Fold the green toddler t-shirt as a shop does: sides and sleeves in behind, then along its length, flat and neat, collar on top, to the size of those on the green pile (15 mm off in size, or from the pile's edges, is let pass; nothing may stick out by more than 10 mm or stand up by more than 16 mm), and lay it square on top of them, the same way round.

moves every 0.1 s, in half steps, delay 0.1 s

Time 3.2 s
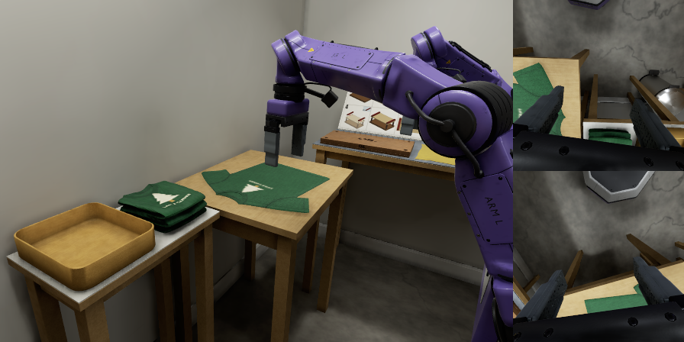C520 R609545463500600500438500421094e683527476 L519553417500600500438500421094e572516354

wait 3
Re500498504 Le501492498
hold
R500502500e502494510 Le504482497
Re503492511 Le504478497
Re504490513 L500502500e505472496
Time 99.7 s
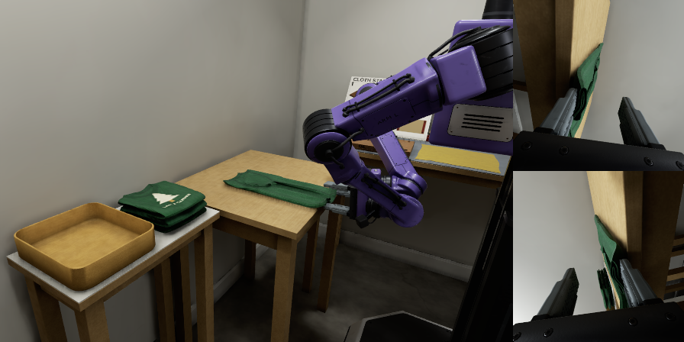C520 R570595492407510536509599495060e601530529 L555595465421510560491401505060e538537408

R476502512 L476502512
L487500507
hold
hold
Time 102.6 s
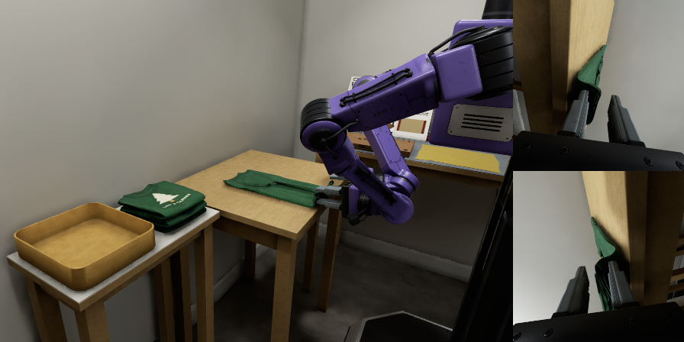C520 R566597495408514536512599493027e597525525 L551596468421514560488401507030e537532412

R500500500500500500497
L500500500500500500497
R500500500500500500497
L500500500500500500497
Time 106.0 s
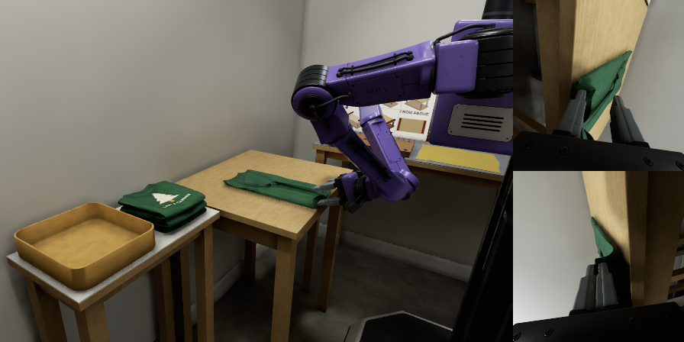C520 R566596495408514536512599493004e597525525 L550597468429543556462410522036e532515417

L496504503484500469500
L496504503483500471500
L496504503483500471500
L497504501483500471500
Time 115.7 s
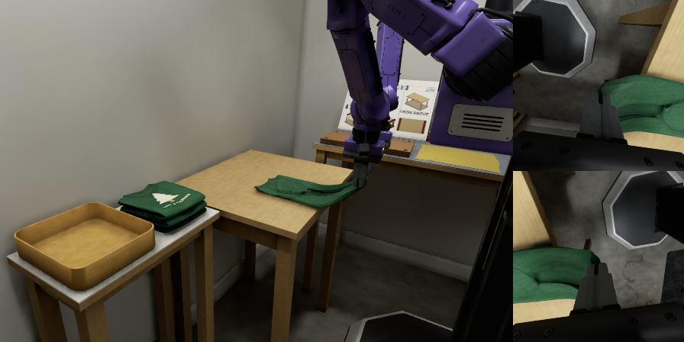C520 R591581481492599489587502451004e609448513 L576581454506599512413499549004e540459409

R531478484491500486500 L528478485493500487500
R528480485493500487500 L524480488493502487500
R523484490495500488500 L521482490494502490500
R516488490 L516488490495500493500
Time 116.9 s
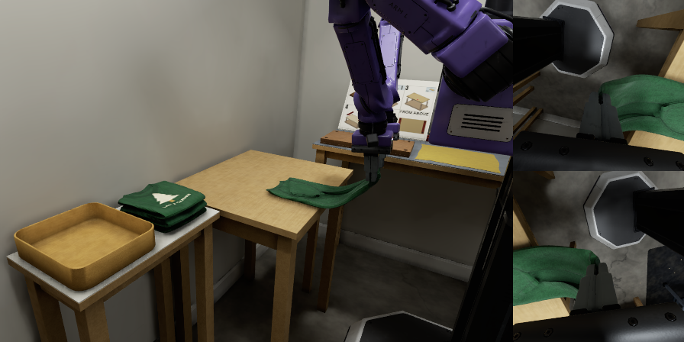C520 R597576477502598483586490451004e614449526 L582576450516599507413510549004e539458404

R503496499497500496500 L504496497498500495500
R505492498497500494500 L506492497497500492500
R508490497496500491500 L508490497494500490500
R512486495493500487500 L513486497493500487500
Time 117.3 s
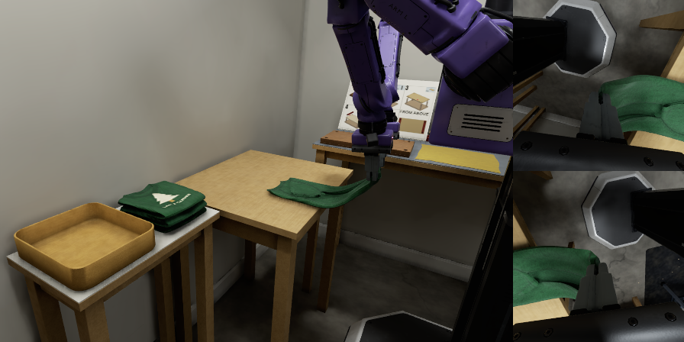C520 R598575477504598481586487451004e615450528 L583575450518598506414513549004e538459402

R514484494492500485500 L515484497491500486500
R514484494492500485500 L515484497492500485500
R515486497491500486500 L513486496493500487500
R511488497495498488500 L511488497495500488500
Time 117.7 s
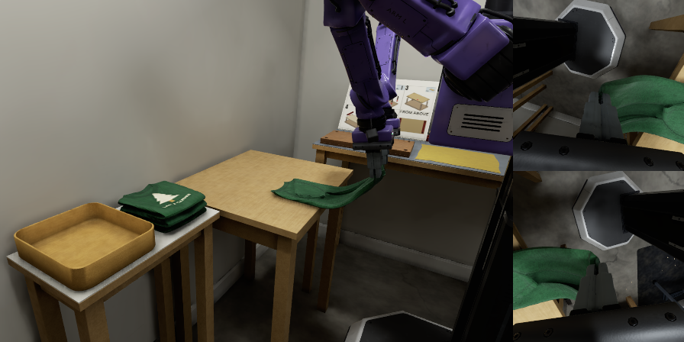C520 R600573476511597478585479451004e617454535 L585572449525597502415521548004e536461399

R508490497496500491500 L508490497496500491500
L505494498
R503496499
hold
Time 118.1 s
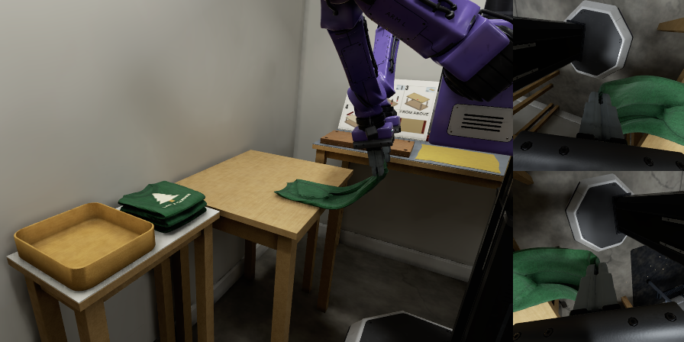C520 R601571476515596475584474452004e619456539 L586571449529596499416526548004e535463397

hold
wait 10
R497496501 L497496501
R494492503 L494492503502500501500
R487486507501500503500 L487486507501500503500
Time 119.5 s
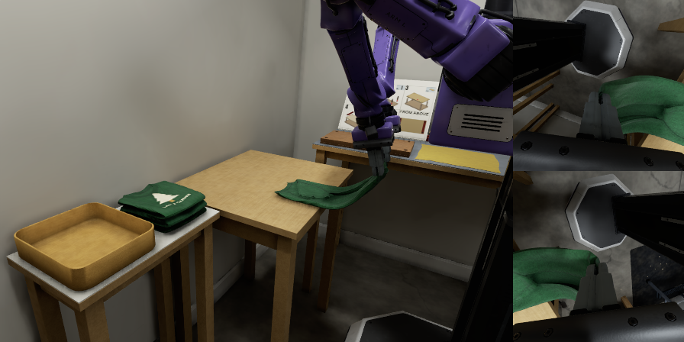C520 R601571476515596475584474452004e619456539 L586571449529596499416526547004e534463397

R481482510502500505500 L483482511503500504500
R477476513 L477476513502500505500
R474474516503500506500 L473474518503500506500
R470472518503500506500 L468472517503500506500
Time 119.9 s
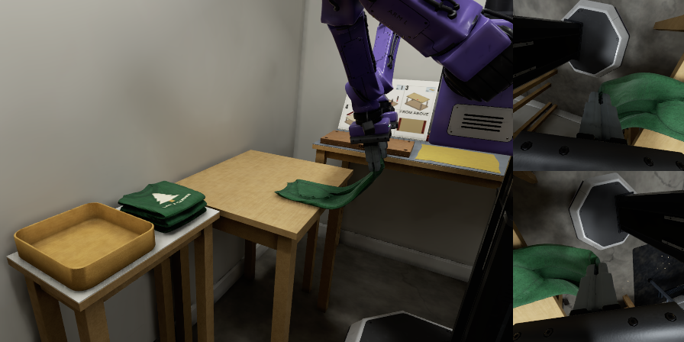C520 R598568478513596476584476452004e622455540 L583568451527596501415524548004e535462395

R468472519503498506500 L468472519503500506500
R468474519503498506500 L468474519503500506500
R466474518503500506500 L467474521503500506500
R465476520503500506500e516496508 L467476521503500506500
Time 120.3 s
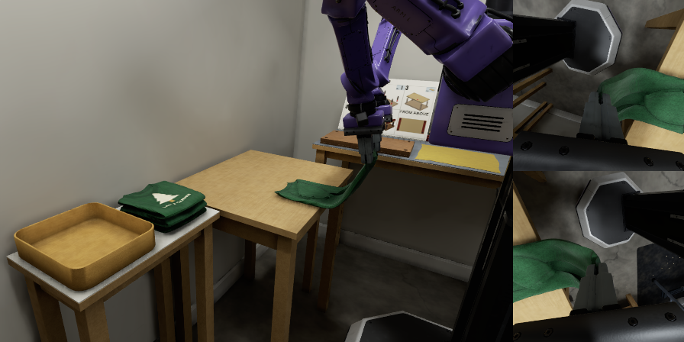C520 R593564481510597478585480452004e625454541 L578564454524597503415520548004e536460392

R465476520503500506500e516498508 L465476520503500506500
R464478522503500506500e514498507 L464478522503500506500
R463478524505500507500e513496505 L463478524503500508500
R463478524505500507500 L463478524503500508500
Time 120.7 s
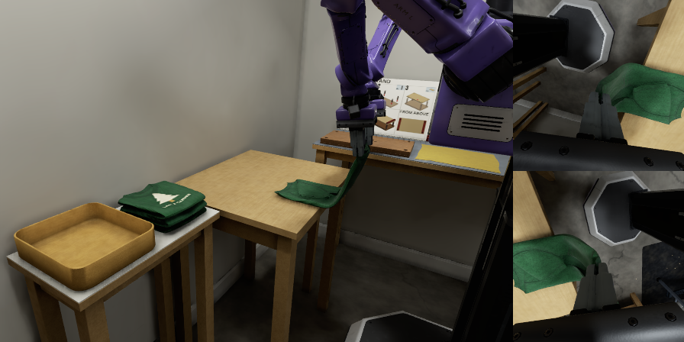C520 R588560484507598480586484451004e628453543 L572560457521598505414516549004e537458390

R461478523505500507500 L463478524504500509500
R461480523503500508500 L461480523505500507500
R461484523503500508500 L461484523505500507500
R461488523503500506500 L461488523503500506500e496506498
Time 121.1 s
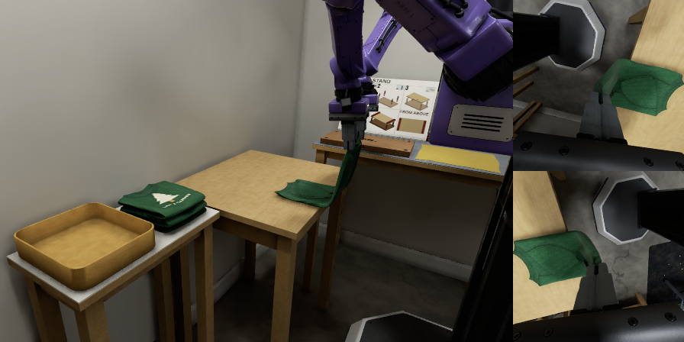C520 R582557488503598482587489451004e629452543 L567557461516598507413511549004e538457390

R463492524503500506500 L461492523502500505500
R464498522502500501500 L463498524501500503500
R465504520 L464504522499500497500
R465510520498500495500 L465510520498500495500
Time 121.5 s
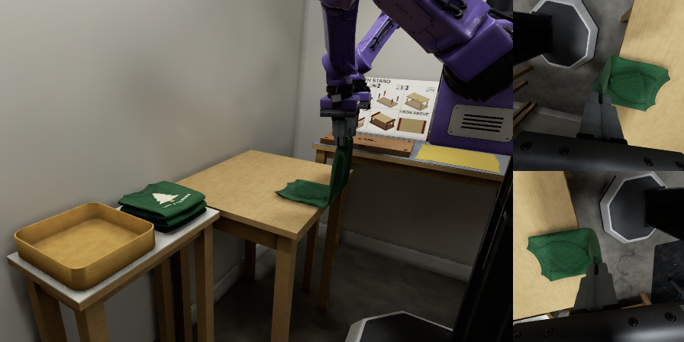C520 R576556492500599484587492451004e630453543 L561555465514599508413509549004e537458390

R465514520497500494500 L465514520497500494500
R465518520497500494500 L465518520497500494500
R465520520497500494500 L467522521497500494500
R467524521497500494500 L467524521497500494500
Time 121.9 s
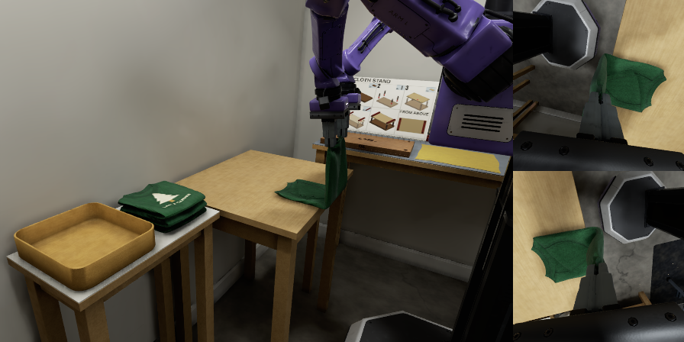C520 R570558495504598482586488451004e626456544 L555558468518598506414512549004e535462392

R468524519495500493500 L468524519497500494500
R468526519495500493500 L468524519497500494500
R468524517495500493500 L468524517496500491500
R470524518496500491500e472538506 L468524517496500491500
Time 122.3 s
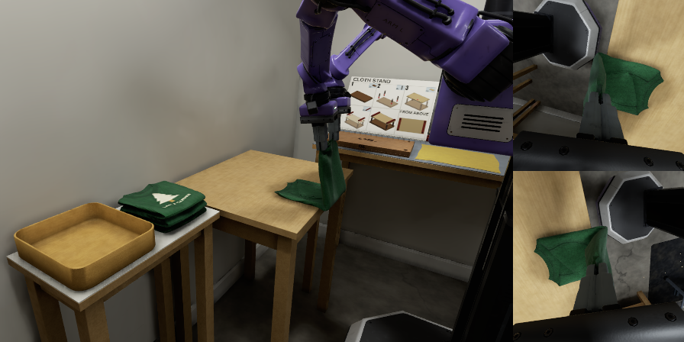C520 R565562498507598480586483452004e622461545 L550562471521598504414517549004e533466396

R471526517496500491500 L471526517496500491500
R471526517494500490500 L471528517494500490500
R472528515494500490500 L473528518494500490500
R472528515494500490500 L471528517494500490500
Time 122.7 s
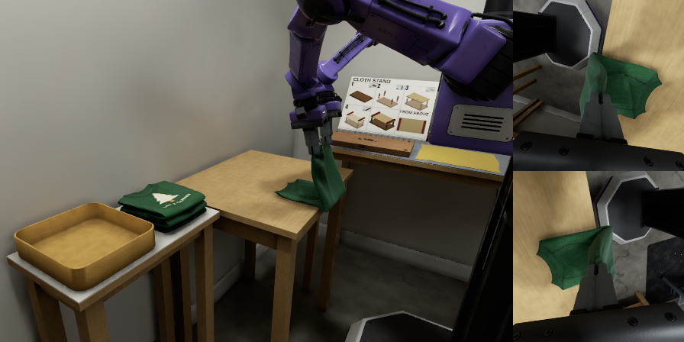C520 R561566501513596477585477452004e617467546 L545566474526596501415523548004e531471399

R472530515495500488500 L474528516495500488500
R472530515495500488500 L474530516495500488500e490546524
R475530514494500490500 L475530514495500488500
R475532514494500490500 L475532514494500490500
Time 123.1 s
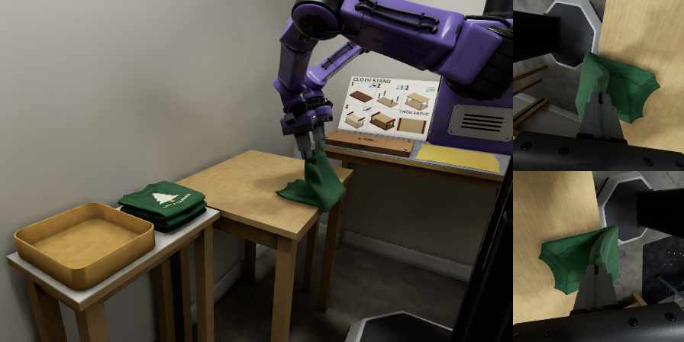C520 R556570504519595474583471453004e612473546 L541570477532595498417530547004e529477404

R475532514494500490500 L475532514494500490500
R475532514494502490500 L475532514496500491500
R476532512494500490500 L475532514496500491500
R477532513494500490500 L475532514494500490500
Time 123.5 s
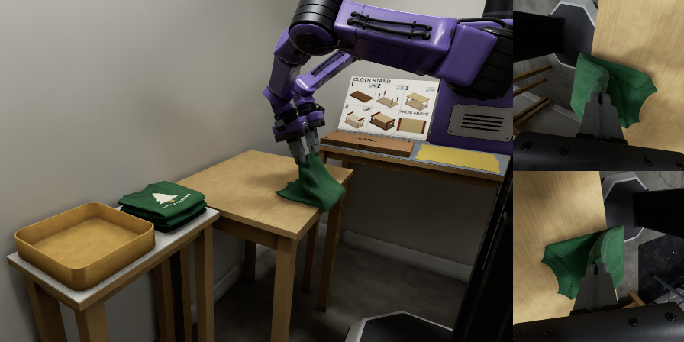C520 R552575506524593470581465454004e608480544 L537575479537593494419536546004e529484408

R477532513494500490500 L477532513495500488500
R477532513494500490500 L477532513495500488500
R477534513496500491500 L477534513496500491500
R477534513497500489500 L477534513496500491500
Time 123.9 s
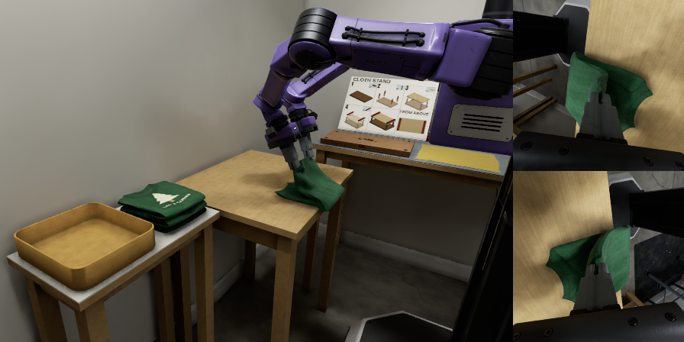C520 R549581508529590467579458455004e604487542 L534580481543590492421542545004e529491413

R478534511497500489500 L480534512494500490500
R480534512496500491500 L480532512494500490500
R482530509495500493500 L483530511496500491500
R487524507497500494500 L486524509497500494500
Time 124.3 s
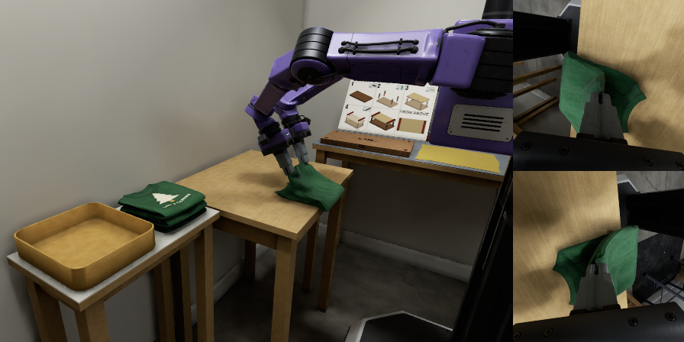C520 R545586510534587465577453456004e599495538 L530586483548587489424547544004e531499419

R491518504 L490518506
R495510502497500496500 L496510503499500497500
R497506501 L497506501
L500502500
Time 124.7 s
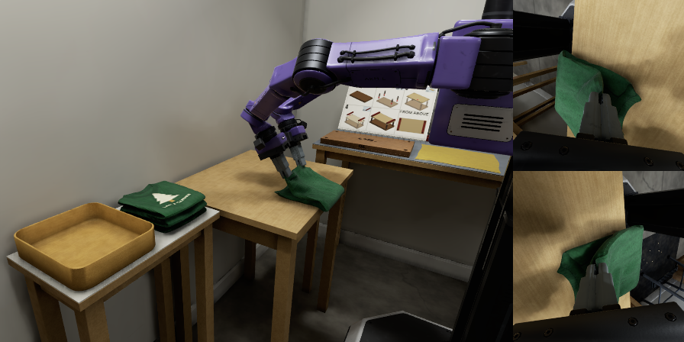C520 R544589511536586464576450457004e597500535 L529589484550586488425550543004e533504423

hold
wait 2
R499502502 L499502502
R496504503 L496504503
R494508503 L494510503
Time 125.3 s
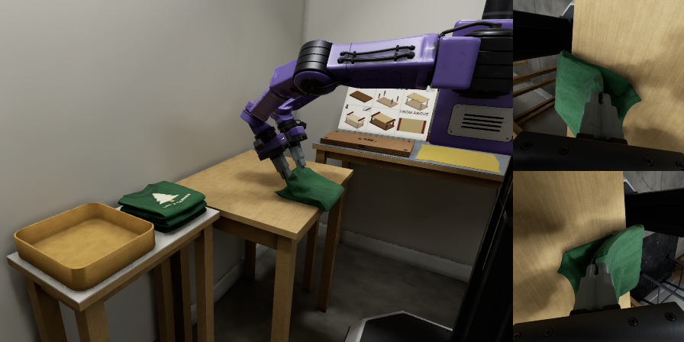C520 R544589511536586463575450458004e597501535 L529589484550586488425550543004e533504423

R492512503 L492512503
R491516504 L491518504
R491520504 L491520504
R490522506 L490522506
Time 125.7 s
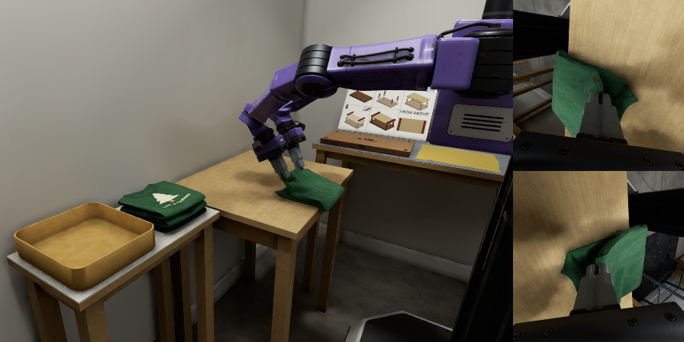C520 R543591512536586463575450458004e596503533 L527591485550586488425550543004e534506424

R490524506 L490522506
R488522505 L490522506
R489522503 L490522506
R491522504 L491522504
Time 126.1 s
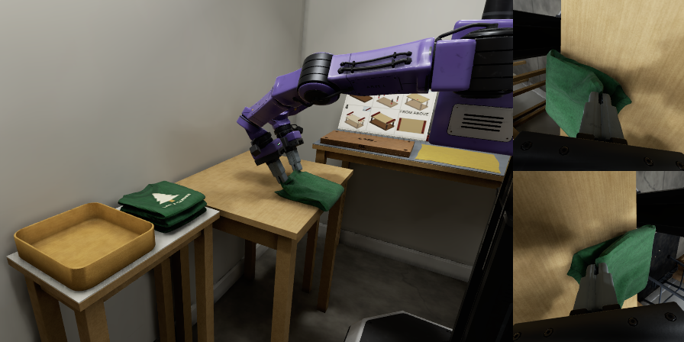C520 R541594513536586463575450458004e595507530 L526594486550586488425550543004e537510427

R494520503 L494520503
R494516503 L495516502
R496512503 L496512503
hold
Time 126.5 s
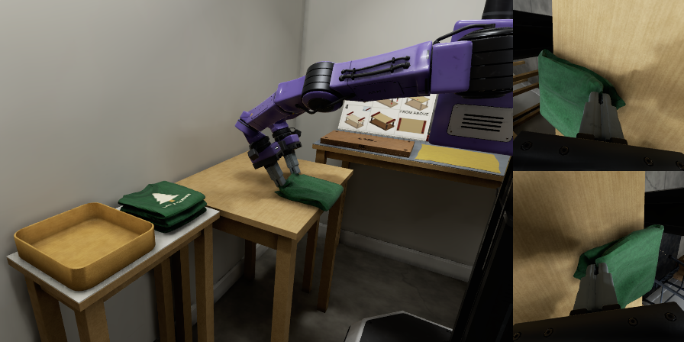C520 R540597513536586463575450458004e594512527 L525597486550586488425550543004e540515430

L499504502
R500502500
hold
hold
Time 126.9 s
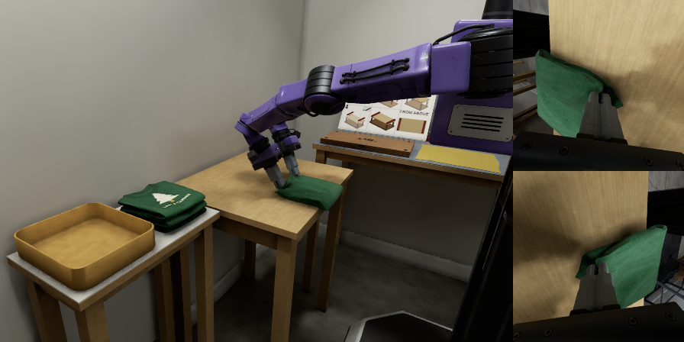C520 R539598513536586463575450458004e594513527 L524598487550586488425550543004e541516431

hold
R500498500500500500517 L500498500500500500516
R500498500502500501500
R499496502 L498496499
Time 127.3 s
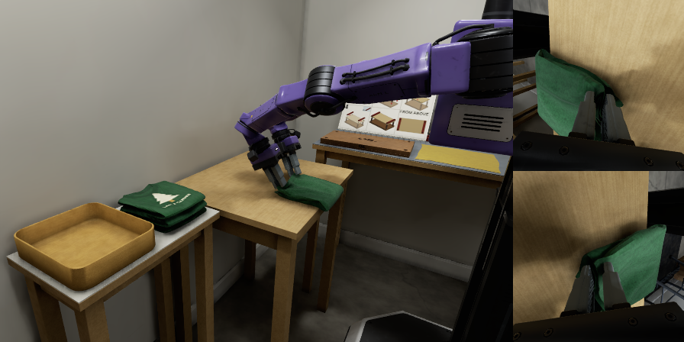C520 R539598513536586463575450458021e594513526 L524598487550586488425550543020e541516431

L498496499501500503500
R499496502501500503500
L497496501
hold
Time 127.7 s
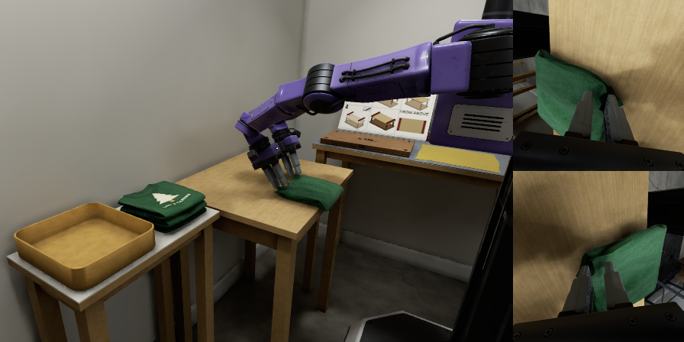C520 R539598514536586464576451457021e594512527 L524598486549586488424549543020e540515430

R498498499
hold
hold
hold
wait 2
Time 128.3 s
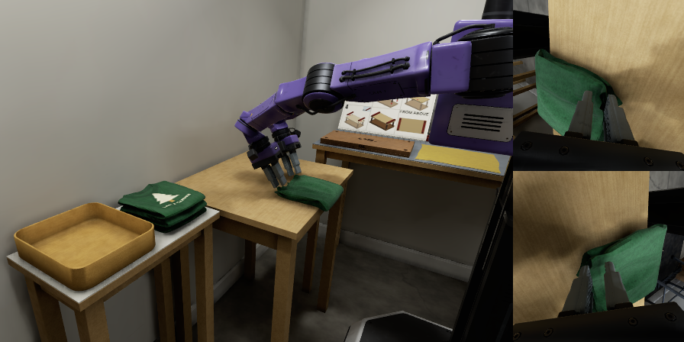C520 R539598514535587464576451457021e594511527 L524597487549586488424549543020e540515430

hold
R496498503503500504500 L496498503503500504500
R491494504505500507500 L493494505504500509500
R484488510509500514500 L485490508506500514500
R480484512510500519500 L481484510510500519500
R480478512512500524500 L478478509513500523500
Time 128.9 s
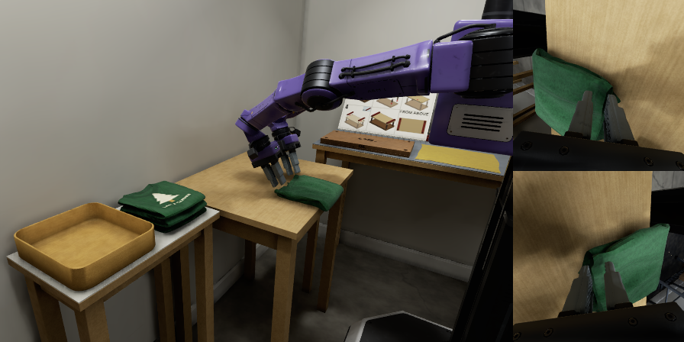C520 R538597514532588466578455456021e594509529 L523597487546588490423545544020e539512429

R486474513514500525500e520438544 L480474503514500525500e466438458
R494468512514500525500 L484468496514500525500e467430447
R501466516514500525500 L487466491514500525500
R505464516512500524500 L489464487514500525500
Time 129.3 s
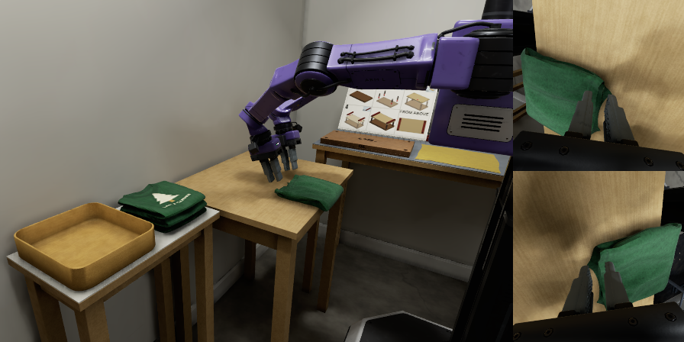C520 R535593516521594473583468453021e597500534 L519593488534594496418532547020e534503423

R510464516510500523500 L492466485513500523500
R512466515509500518500 L496466482510500519500
R515468515508500515500 L500466482509500514500
R517470511507500513500 L504468479505500512500
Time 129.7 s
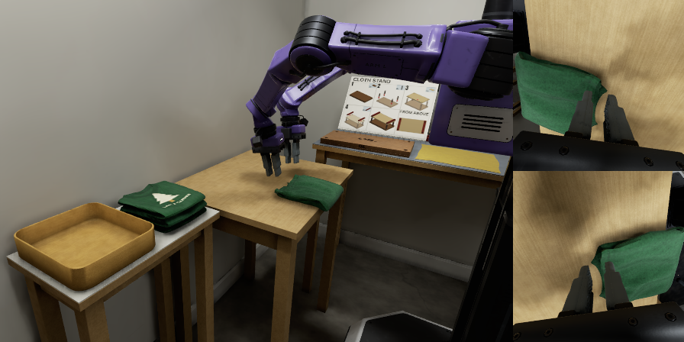C520 R536588519509597479586482452021e602489540 L518588486522597503414518549020e530493416

R520470508506500510500 L507470479506500510500
R525472504506500510500 L510472476506500510500
R529472501506500510500 L514472473506500510500
R532472499506500510500 L516474472506500510500
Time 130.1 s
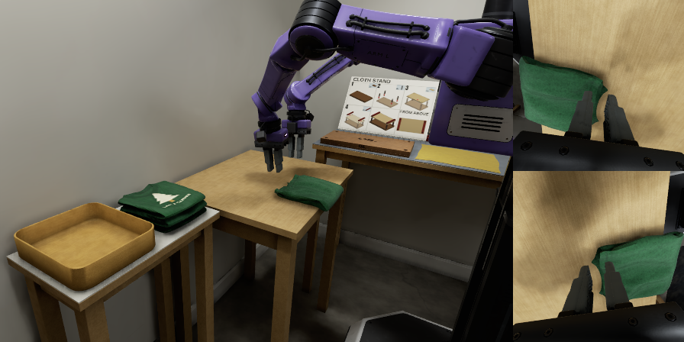C520 R539583520502599483587490451021e606482543 L519583483516598507414510549020e529485410

R535474498504500509500 L518474473504500509500
R533476497504500509500 L518476473504500509500
R530480498504500509500 L519480476504500509500e502470470
R524484497 L516484481e502476474
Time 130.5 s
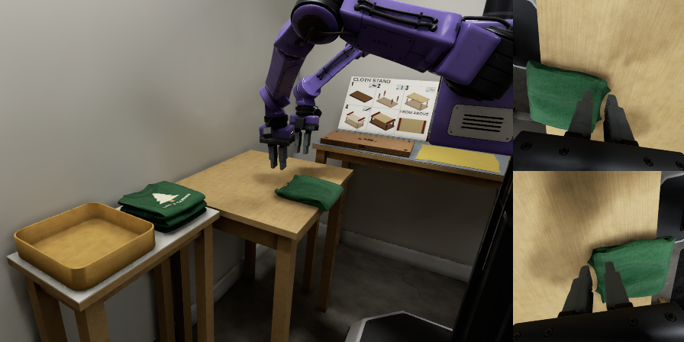C520 R544579520497599486587496451021e611475545 L521579479510599510413504549020e530478405

R520488497502500505500 L515490485502500505500
R513494497 L509494491
hold
L501498498
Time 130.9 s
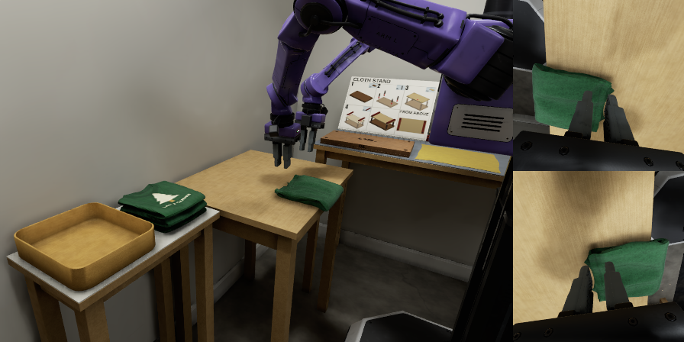C520 R548577519493599488587500451021e614471546 L523577476507599512413500549020e530475402

hold
hold
R503498504503500499540 L508500497504500502540
R503498511503500499540 L518500496504500505540
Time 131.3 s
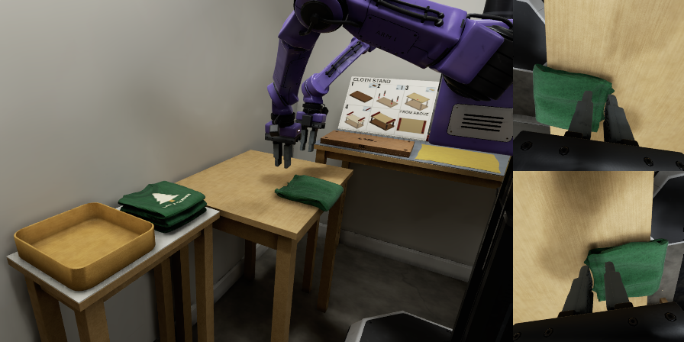C520 R548577520493599488587500451021e615470546 L523577476507599512413500549021e530474402

R506496519504500497540 L529500492509502509536
R507492526504500497540 L539500491511502514500
R508490533506500497540 L548502491513500518500
R509490539508500497536 L557502489516500522500e535440520
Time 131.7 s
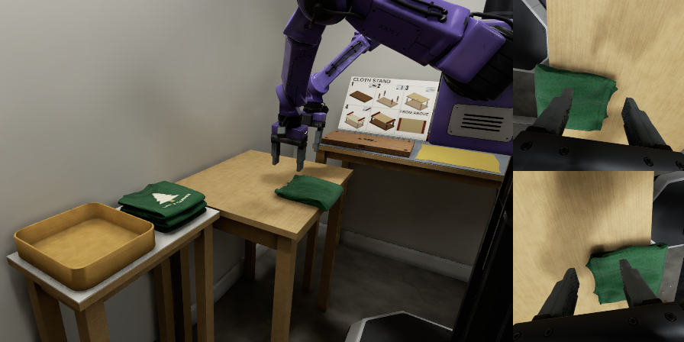C520 R549576522494599489587500451061e615470546 L528577475502599516413493550070e531471401

R510490541509500496500 L562504489518500523500
R510490541509500496500 L563504487518502523500
R508490540509500496500 L563506487516502522500e563436562
R508492538509500496500 L562508485516502522500
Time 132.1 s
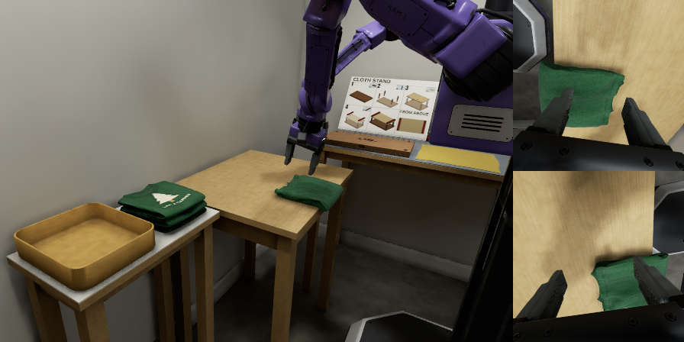C520 R550575529497600494587500451094e617468547 L537578473489596526415477548070e538461406

R506492537507500495500 L562510489517502520500
R505494534507500495500 L560510493519502521500
R504494531506500497500e506500505 L557508498519502523500
R505494530506500497500e507502508 L554508501520500526500
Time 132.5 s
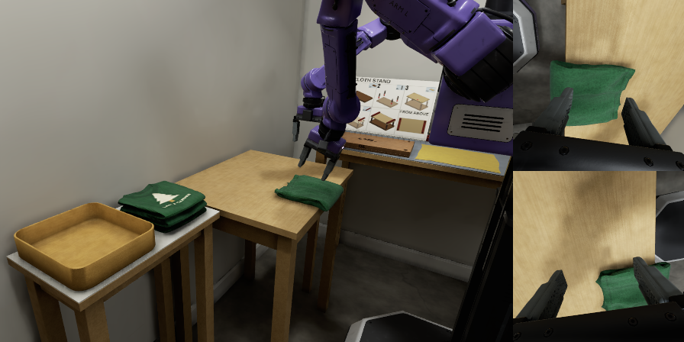C520 R551573534499600498587500451094e618468547 L546579471479592533419464547070e541458410

R505496530e509504509 L555510503521500529500
R503496529 L558512505520500531500
R503496529 L559518503520500531500
R501496528 L559522503518500530500
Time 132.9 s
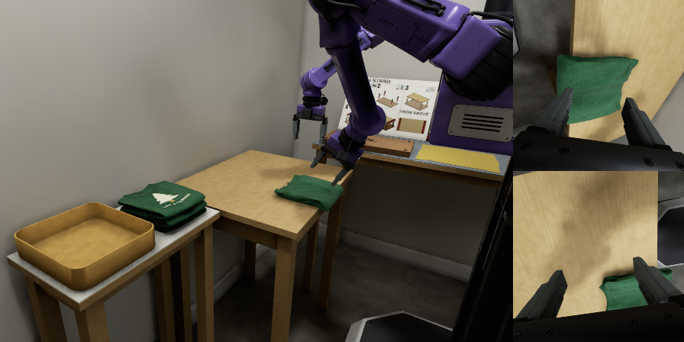C520 R552573539500600500587500451094e619468548 L555581471465583542426447542070e537467413

R502496526 L559526503518500530500
R501498525 L559528503519500532500
R501498523 L556530504519500532500
R501498521 L551530506519502532500
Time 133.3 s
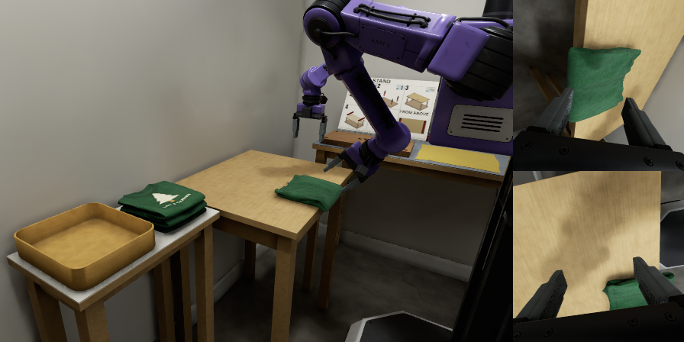C520 R552572543500600500587500451094e620468549 L564586471452572550436432536070e538480426

R501498521 L546530508517502532500e530620560
R500498518 L541530508517502532500e519632532
R498498517 L532530508517502532500e512638508
R497500514 L526530507517502532500e510640489
